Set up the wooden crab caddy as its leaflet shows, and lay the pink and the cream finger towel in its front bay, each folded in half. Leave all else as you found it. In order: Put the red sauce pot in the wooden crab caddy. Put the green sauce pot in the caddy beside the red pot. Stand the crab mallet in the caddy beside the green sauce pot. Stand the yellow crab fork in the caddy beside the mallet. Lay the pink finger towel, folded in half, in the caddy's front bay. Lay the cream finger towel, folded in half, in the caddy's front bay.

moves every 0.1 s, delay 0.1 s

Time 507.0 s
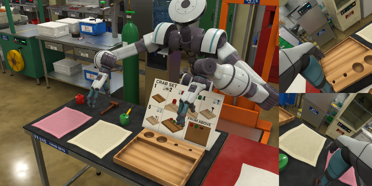C526 R438687599500600500443500418119t521486652i530630654m506630655e428667729 L554666520500600500558500581119t521513652i530370654m506370654e671663561

hold
R500497500e499495501 L500497500
R500489500e498483502 L500489500e494500501
R500479499e498472502 L500479500e491496503
R499472499499500501500e498466503 L500473501499500500500e491489503
R500469500e499465503 L500469500e491485502
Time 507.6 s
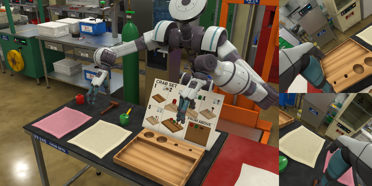C526 R438681599500600500443500418119t521486652i530630654m506630655e428660730 L554659520500600500558500581119t521513652i530370654m506370654e668662562

R500472501e500468503 L500472500e492484503
R500474500e501469503 L500475500500500500500e495482504
R500479500e502471504 L500478500e496482505
R500480500e502471504 L500480500e496483506
R500485501e503473505 L500486500e496485508
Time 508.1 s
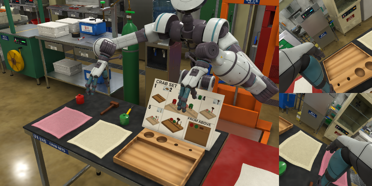C526 R438666599499600499443499418119t521486652i530630654m506630655e428643731 L554645520499600499558501581119t521513652i530370654m506370654e665653564

R500496501501500499500e504479505 L500496500501500499500e498491509
R500503500 L500504500e498500506
R501505500
hold
R499495499
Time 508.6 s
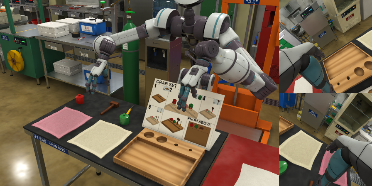C526 R438666600500600501443501418119t521486652i530630654m506630655e429635732 L554645520501600500558499581119t521513652i530370654m506370654e664650567

hold
L500494501
L500484500
L500471499
L500458500
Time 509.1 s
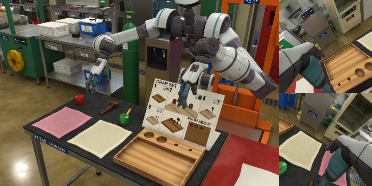C526 R438665599500600500443500418119t521486652i530630654m506630655e429635732 L554640520500600500558500581119t521513652i530370654m506370654e663649566

L499450500
L499446500e486466484
L499445500e498451484
L500443500e503445485
L502445500e502446488
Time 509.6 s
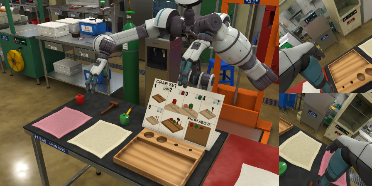C526 R438665599500600500443500418119t521486652i530630654m506630655e429634732 L554613520501600500558500581119t521513652i530370654m506370654e657633559

L501447500e500451491
L500452500500500501500e501456495
L500464500e499467497
L500476500e499478498
L500490500e500490499
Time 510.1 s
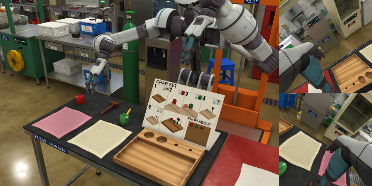C526 R438665599500600500443500418119t521486652i530630654m506630655e429634732 L554589520501600500558499581119t521513652i530370654m506370654e657609554

L500497499
hold
hold
B503500497
B513499488
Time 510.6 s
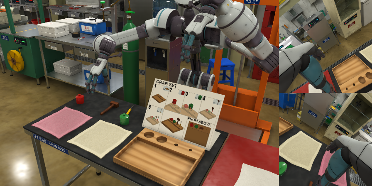C526 R438665599500600500443500418119t521486652i530630654m506630655e429635732 L554587520500600500558500581119t521513652i530370654m506370654e657606554

B527498474
B542496460
B553495449
B559494443
B560493443
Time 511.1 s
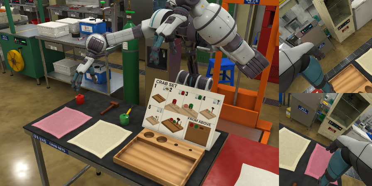C526 R412665606500600500433500426119t521486652i530630654m506630655e421635738 L517588512500600500568500573119t521514652i530370654m506370654e629606537

B556494447
B547495454
B535497465
B521498479
hold
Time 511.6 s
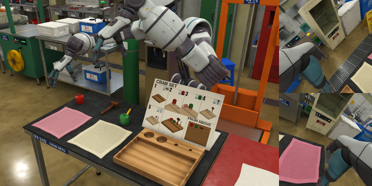C526 R378665620501600500421501438119t521486652i530630654m506630655e410635750 L465588510501600500580499560119t521514652i530370654m506370654e577606514

hold
hold
hold
hold
hold
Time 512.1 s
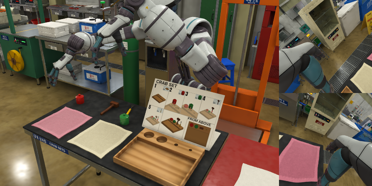C526 R379664621500600500421500439119t521486652i530630654m506630655e410635750 L466587511500600500580500560119t521514652i530370654m506370654e574606513

hold
hold
hold
hold
R501507506500498500500t500501500i500499500m500499500
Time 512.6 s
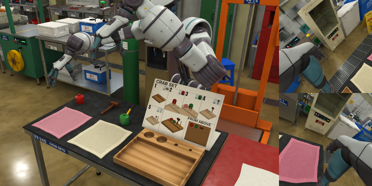C526 R378664621500600500421500439119t521486652i530630654m506630655e409635750 L465587510500600500580500560119t521514652i530370654m506370654e573606512

R503515513501495500500t500504501i500496501m500495500
R505518518501494500500t500507501i500493501m500492500
R507518520500495500500t500510501i500491501m500490500
R508519520500495500500t500511500i500489500m500489500
R508520520500495500500t500511500i500489500m500489500
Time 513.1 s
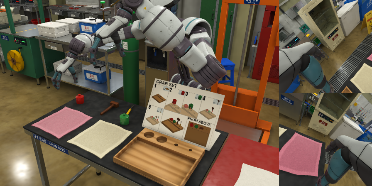C526 R381672629500600501426500433105t522495653i530620655m506621654e412635759 L465587510500600500580500560119t521514652i530370654m506370654e573606512

R507519520500495500500t500511500i500490500m500489500
R507519521500495500500t500511500i500490500m500489500
R508519521500495499500t500506500i500490500m500490500
R508518521500495499500t500505500i500496500m500495500
R509517521500495500500t500504500i500497500m500496500
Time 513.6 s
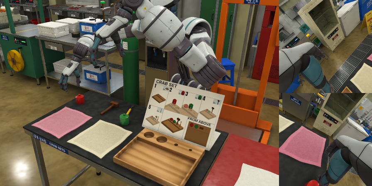C526 R385683639500600501433500426074t522510653i530604655m506604654e418633772 L465587510500600500580500560119t521514652i530370654m506370654e573606512

R509517521500495500500t500503500m500499500
R509517522500495499500t500509500i500494500m500497500
R509518521500495499500t500501500i500499500m500499500
R508517518499495499500
R507515515499495499500
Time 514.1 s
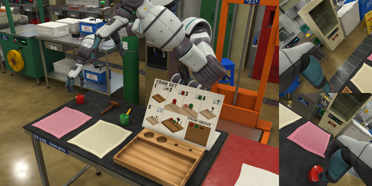C526 R390692650500600501440500420064t522516653i530600655m506602655e424628784 L465587510500600500580500560119t521514652i530370654m506370654e573606512

R504509509
hold
hold
hold
R501508500
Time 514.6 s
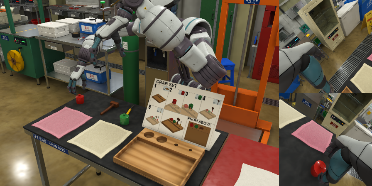C526 R392695653500600500443500418067t521514653i530602655m506602655e427626788 L465587510500600500580500560119t521514652i530370654m506370654e573606512

R502516500
R502521500
R500522499
R500521499
R501518500
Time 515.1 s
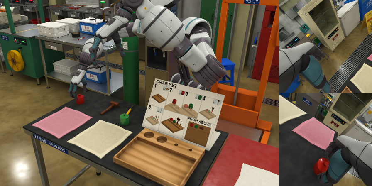C526 R392704653501600500443500418067t521514653i530602655m506602655e427629787 L465587510500600500580500560119t521514652i530370654m506370654e573606512

R500510500
R500503500
hold
Rt500502500i500498500m500498500
Rt500505500i500495500m500495500
hold
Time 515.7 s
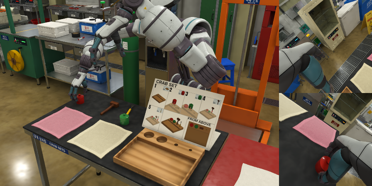C526 R392708653500600500443500418067t521514653i530602655m506601655e427631787 L465587510500600500580500560119t521514652i530370654m506370654e573606512

Rt500505500i500495500m500495500
Rt500504500i500495500m500495500
Rt500504500i500495500m500495500
Rt500504500i500494500m500495500
Rt500504500i500494500m500501500
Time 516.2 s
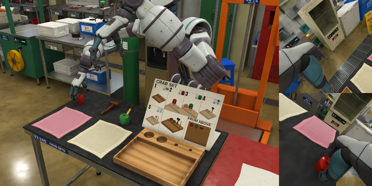C526 R392708653500600500443500418053t522521653i530594655m506594655e427631787 L465587510500600500580500560119t521514652i530370654m506370654e573606512

Ri500497499m500498499
Rt501514498i500491498m500495499
Rt502524495i500485497m500491498
Rt502527494i500483496m500491498
Rt502528494i500482496m500490498
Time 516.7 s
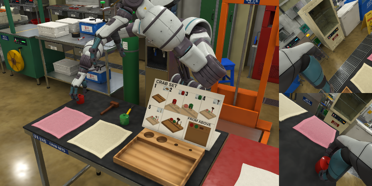C526 R392708653500600500443500418048t522523653i530591654m506592654e427631787 L465587510500600500580500560119t521514652i530370654m506370654e573606512

Ri499481496
Rm500489497
hold
hold
R500489500
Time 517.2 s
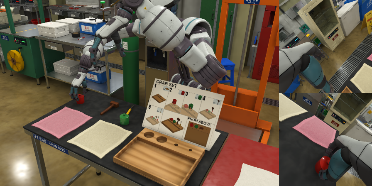C526 R392708653500600500443500418047t522523653i530590655m505591654e427631787 L465587510500600500580500560119t521514652i530370654m506370654e573606512

R501478498
R509471489500497500500
R520472479501493499500
R528478469501491499500
R534484463500490499500e487514472
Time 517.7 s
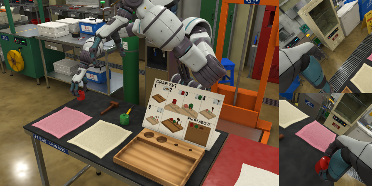C526 R396697649501600500447501415047t522523653i530590655m505591654e425630785 L465587510500600500580500560119t521514652i530370654m506370654e573606512

R537489461500491499500e486517468
R538490461500492499500
R539492461500492499500
R538492461499492499500
R539494462499492499500
